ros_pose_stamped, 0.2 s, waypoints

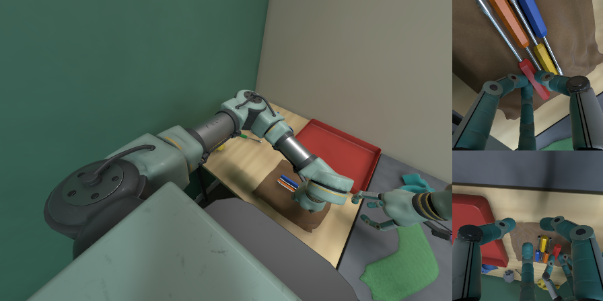R 503 -192 89, 17 26 -95, -84 55 0, 40, tips 0 -28 146, 24 14 147, -24 14 147. L 430 -35 43, 29 -1 -96, 95 -5 29, 7, tips 0 20 146, 5 -5 146, -6 -5 146. Base. Camera 86 46 590, 49 41 -77, 64 -77 0
right_pose: {position: {x: 0.5031, y: -0.1924, z: 0.0894}, orientation: {x: -0.471, y: 0.868, z: 0.074, w: 0.140}}
right_gripper: {position: 0.0401}
right_thumb: {thumb_x: 0.0000, thumb_y: -0.0279, thumb_z: 0.1464}
right_index: {index_x: 0.0244, index_y: 0.0138, index_z: 0.1465}
right_middle: {middle_x: -0.0244, middle_y: 0.0141, middle_z: 0.1466}
left_pose: {position: {x: 0.4297, y: -0.0346, z: 0.0426}, orientation: {x: 0.718, y: 0.681, z: 0.103, w: 0.106}}
left_gripper: {position: 0.0070}
left_thumb: {thumb_x: 0.0000, thumb_y: 0.0197, thumb_z: 0.1456}
left_index: {index_x: 0.0051, index_y: -0.0049, index_z: 0.1465}
left_middle: {middle_x: -0.0060, middle_y: -0.0049, middle_z: 0.1463}
base: {forward: 0.0000, left: 0.0000, turn_left: 0.000}

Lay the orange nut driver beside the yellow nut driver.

right_pose: {position: {x: 0.5034, y: -0.1939, z: 0.0899}, orientation: {x: -0.473, y: 0.867, z: 0.070, w: 0.139}}
right_gripper: {position: 0.0400}
right_thumb: {thumb_x: 0.0000, thumb_y: -0.0280, thumb_z: 0.1463}
right_index: {index_x: 0.0246, index_y: 0.0138, index_z: 0.1465}
right_middle: {middle_x: -0.0247, middle_y: 0.0138, middle_z: 0.1465}
left_pose: {position: {x: 0.4306, y: -0.0368, z: 0.0313}, orientation: {x: 0.724, y: 0.673, z: 0.101, w: 0.109}}
left_gripper: {position: 0.0037}
left_thumb: {thumb_x: 0.0000, thumb_y: 0.0073, thumb_z: 0.1403}
left_index: {index_x: -0.0106, index_y: 0.0059, index_z: 0.1343}
left_middle: {middle_x: 0.0091, middle_y: 0.0049, middle_z: 0.1349}
base: {forward: 0.0001, left: 0.0001, turn_left: 0.000}
